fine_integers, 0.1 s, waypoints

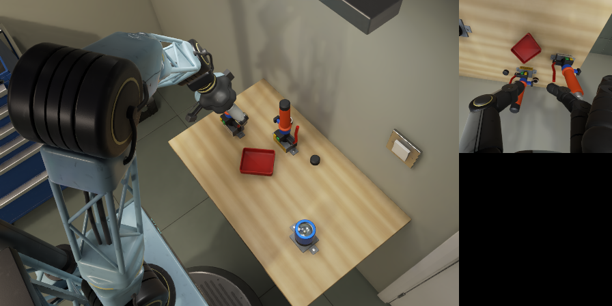R 537 271 1104, 29 -6 -95, -4 100 -7, 44, tips 0 -35 176, 30 123 158, 0 33 178, -30 124 157. Camera 238 -302 2019, 20 45 -87, 79 -60 -13
53661,27119,110358,-656,28412,-940,4426,0,-3463,17610,3034,12318,15843,0,3294,17827,-3035,12430,15664

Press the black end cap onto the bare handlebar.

55538,20810,107388,-5427,28501,-242,4515,0,-3456,17619,3034,12480,15687,0,3298,17740,-3034,12403,15691
